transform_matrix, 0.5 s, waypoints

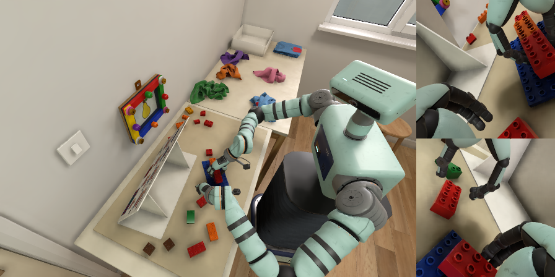R 513 40 49, -1 3 -100, 92 38 1, 26, tips 12 20 104, 18 58 105, 3 59 104. L 551 160 60, 0 -1 -100, -73 68 0, 41, tips 13 -12 104, 17 -67 105, 3 -66 105. Base. Camera 539 528 868, 4 -65 -76, -99 -14 6
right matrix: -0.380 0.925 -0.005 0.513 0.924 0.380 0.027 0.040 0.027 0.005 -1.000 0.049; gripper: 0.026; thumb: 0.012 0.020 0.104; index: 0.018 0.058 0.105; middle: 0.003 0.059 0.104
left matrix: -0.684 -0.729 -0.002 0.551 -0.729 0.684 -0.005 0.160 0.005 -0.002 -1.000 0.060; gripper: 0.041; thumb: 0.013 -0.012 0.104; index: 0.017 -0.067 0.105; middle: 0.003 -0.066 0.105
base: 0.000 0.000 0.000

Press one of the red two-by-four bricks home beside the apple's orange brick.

right matrix: -0.379 0.925 -0.010 0.513 0.925 0.379 0.023 0.039 0.025 -0.001 -1.000 0.037; gripper: 0.011; thumb: 0.015 0.050 0.093; index: 0.017 0.040 0.099; middle: 0.004 0.049 0.102
left matrix: -0.684 -0.729 -0.002 0.552 -0.729 0.684 -0.005 0.160 0.005 -0.002 -1.000 0.060
